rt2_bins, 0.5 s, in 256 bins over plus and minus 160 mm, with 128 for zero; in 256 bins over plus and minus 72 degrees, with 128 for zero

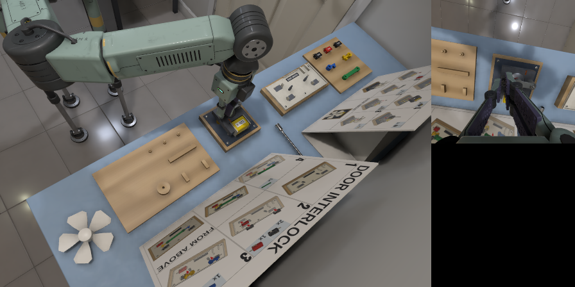R 702 346 87, 0 0 -100, -37 93 0, 6. Camera 979 96 642, -32 31 -90, 42 89 16

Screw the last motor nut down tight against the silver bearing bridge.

0 127 128 128 128 128 27 254
